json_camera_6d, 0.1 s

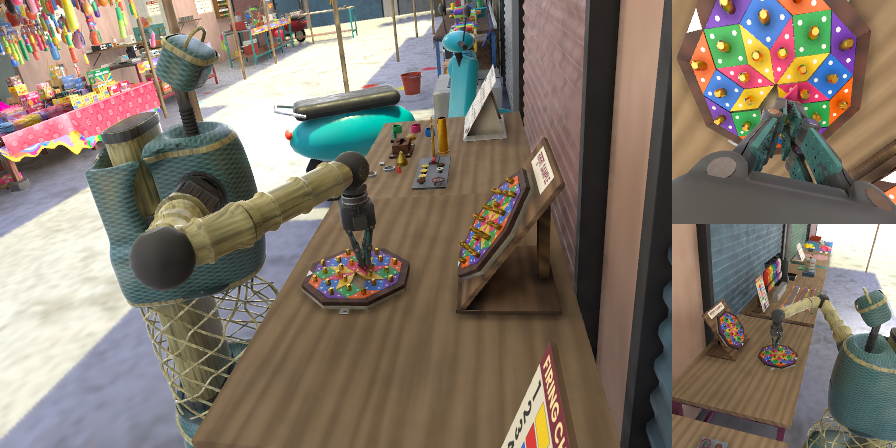R 68 80 1319, 14 90 42, 98 -18 6, 6. Base. Camera 707, -15 -90 -41
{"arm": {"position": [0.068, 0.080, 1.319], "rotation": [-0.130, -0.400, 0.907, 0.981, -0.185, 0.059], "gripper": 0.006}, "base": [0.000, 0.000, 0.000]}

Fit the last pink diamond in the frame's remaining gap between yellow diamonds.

{"arm": {"position": [0.054, 0.097, 1.312], "rotation": [-0.152, -0.393, 0.907, 0.979, -0.186, 0.083], "gripper": 0.000}, "base": [0.000, 0.000, 0.000]}
